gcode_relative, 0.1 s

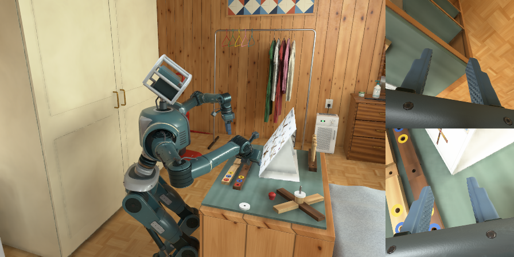R 470 -196 967, 40 63 -66, 85 -53 1, 43. L 387 272 959, 14 5 -99, -16 99 2, 44. Base. Camera 245 -1464 1544, -4 95 -31, 100 4 -1

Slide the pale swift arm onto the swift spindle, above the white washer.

T1 G91 G1 X-13.1 Y20.3 Z-3.6 A-0.2 B0.6 C1.9 S43.4
